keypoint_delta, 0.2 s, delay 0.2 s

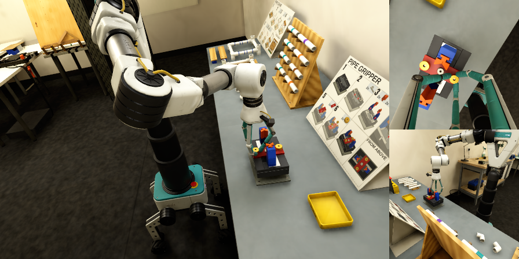R 99 644 683, 0 100 0, -100 0 5, 17, tips 0 -14 198, 14 3 198, -11 12 199. Base. Camera 740, -12 59 80, 98 19 0

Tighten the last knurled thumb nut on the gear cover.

R499499500505500491495500509t500524490i464493484m527470482 B500500500
